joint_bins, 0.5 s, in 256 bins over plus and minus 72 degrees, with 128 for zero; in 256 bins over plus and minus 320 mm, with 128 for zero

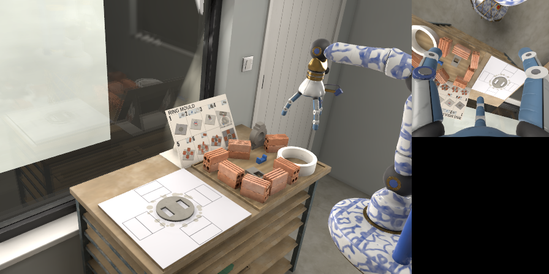R joints 5 1 17 92 0 87 -78, 419 75 450, 0 0 -100, 0 100 0, 142, tips 0 -82 147, 71 41 147, -71 41 147. Torso joints 587. Base. Camera -274 1187 984, 66 -59 -46, -64 -77 7

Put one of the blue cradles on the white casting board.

128 128 128 128 128 128 128 255 128 128 128 128 128 128 128 128 128 128 141 105 129
